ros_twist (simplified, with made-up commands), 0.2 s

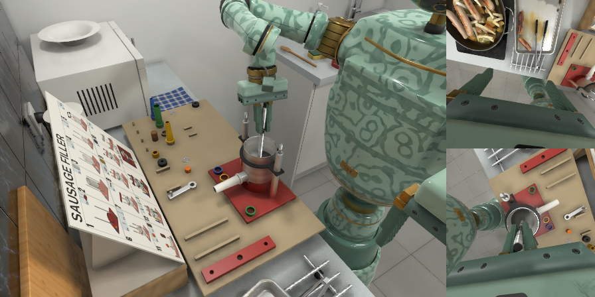R 374 -127 275, 6 26 -96, 97 -23 0, 11. L 477 324 412, 0 0 -100, 0 -100 0, 110. Base. Camera 741 336 730, -35 -65 -67, -88 48 -1

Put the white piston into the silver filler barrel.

right_twist: {linear: {x: 0.000, y: 0.001, z: -0.115}, angular: {x: 0.00, y: 0.00, z: 0.00}}
right_gripper: {position: 0.000}
left_twist: {linear: {x: 0.000, y: 0.000, z: 0.000}, angular: {x: 0.00, y: 0.00, z: 0.00}}
left_gripper: {position: 0.110}
cmd_vel: {linear: {x: 0.000, y: 0.000}, angular: {z: 0.00}}
